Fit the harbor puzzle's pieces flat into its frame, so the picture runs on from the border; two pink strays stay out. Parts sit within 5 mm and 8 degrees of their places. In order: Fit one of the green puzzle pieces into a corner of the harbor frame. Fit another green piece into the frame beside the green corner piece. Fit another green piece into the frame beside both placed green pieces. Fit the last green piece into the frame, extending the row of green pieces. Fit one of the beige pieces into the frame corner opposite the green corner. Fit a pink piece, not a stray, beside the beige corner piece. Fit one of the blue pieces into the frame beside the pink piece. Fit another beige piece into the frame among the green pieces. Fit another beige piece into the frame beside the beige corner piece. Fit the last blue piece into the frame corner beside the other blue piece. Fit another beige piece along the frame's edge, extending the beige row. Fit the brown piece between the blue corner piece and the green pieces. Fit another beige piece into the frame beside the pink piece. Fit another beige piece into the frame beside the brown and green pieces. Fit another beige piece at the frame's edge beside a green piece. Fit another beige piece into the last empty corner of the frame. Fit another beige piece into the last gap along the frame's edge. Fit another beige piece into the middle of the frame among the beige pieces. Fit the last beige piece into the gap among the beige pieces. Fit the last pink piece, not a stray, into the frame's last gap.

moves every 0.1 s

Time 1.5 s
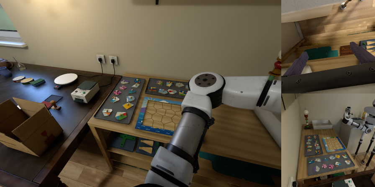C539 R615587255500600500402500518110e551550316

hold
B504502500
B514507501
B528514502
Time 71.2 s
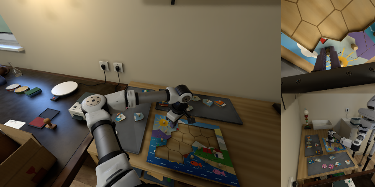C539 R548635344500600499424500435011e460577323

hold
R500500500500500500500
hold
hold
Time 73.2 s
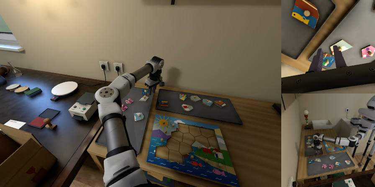C539 R520624408493599508422499438027e472571328

R478506553503501502500
R483506541
R489506528
R495505516502500501500
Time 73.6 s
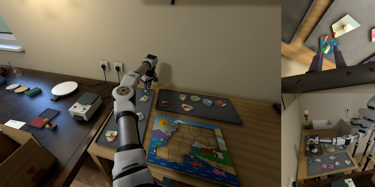C539 R514626423492599509421499438027e486572332

R498503508
hold
hold
hold
R499511501
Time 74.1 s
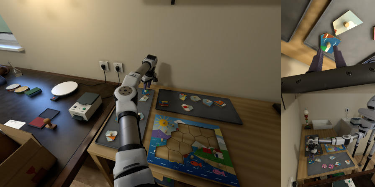C539 R513627424491599511421500438027e487573333

R498521502
R498526503
R498520502500500500473
R499511501
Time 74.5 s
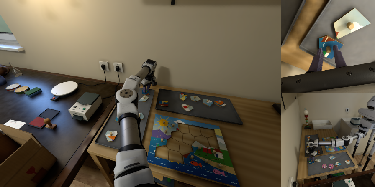C539 R513635425491599511421499438027e488577333

hold
hold
hold
hold
R500499500
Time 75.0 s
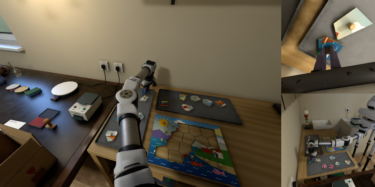C539 R512636425491599511421500438011e488577333

R500490500
R500480498
R502471490500497500500
R503470479500492500500
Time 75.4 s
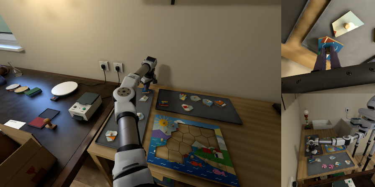C539 R513628422490599511423500436011e486574332

R505478463500487500500
R506488449499482500500
R508495438499479500500
R509496432499476500500e457498480
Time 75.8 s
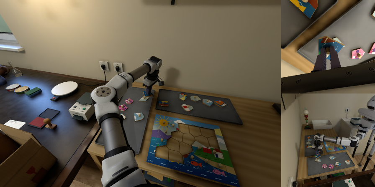C539 R516623402488599509441500419011e469569326

R510497428499475499500
R510498428499475499500
R509498428499475500500
R510499428499475500500
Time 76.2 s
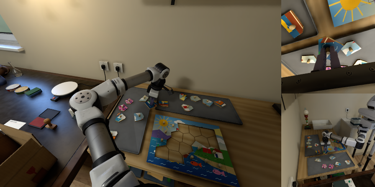C539 R519622373486599505472501404011e455568319

R510500428499475500500e480491484
R510502429499475499500e484479483
R510503429499475500500
R510504428499475500500
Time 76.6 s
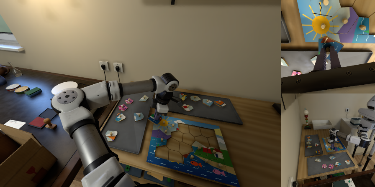C539 R523622345485599500506501400011e448561312

R511505428499475499500
R510505430499475499500
R509505437499478499500
R508506447499482500500
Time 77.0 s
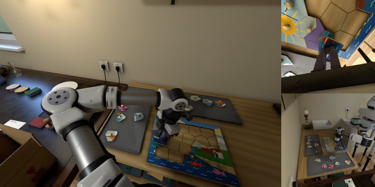C539 R527624318487599495537501407011e445558309

R506513463499487500500
R504519477499491500500
R502516489
hold
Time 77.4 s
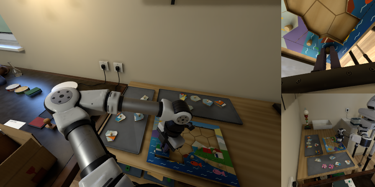C539 R528630309487599493546500411011e446559309

hold
hold
hold
R500508500
R500514500
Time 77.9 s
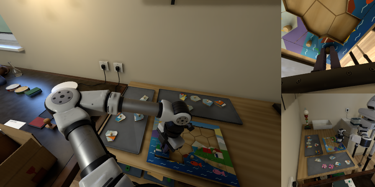C539 R528632310487599493546500411011e446560310

R499514499
R498508499
hold
hold
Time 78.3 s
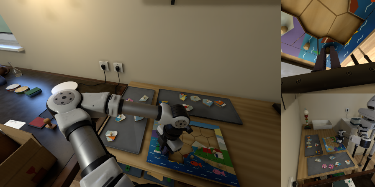C539 R528634309488599493546500411011e446561310

hold
R500501500500500500516
hold
hold
hold
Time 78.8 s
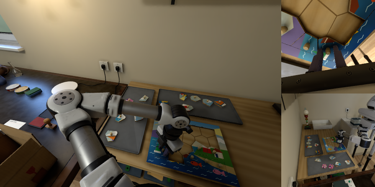C539 R528635309488599493546500411027e446562310

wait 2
R500494500
R500483500
R498477504
R495478512500500499500
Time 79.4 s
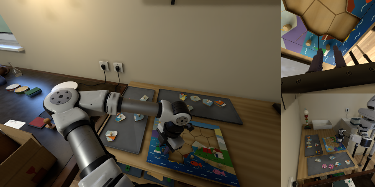C539 R528629310488599493546500411027e445559309

R490484523501500498500
R485490534501500498500
R480494544501501498500
R477496550502501497500
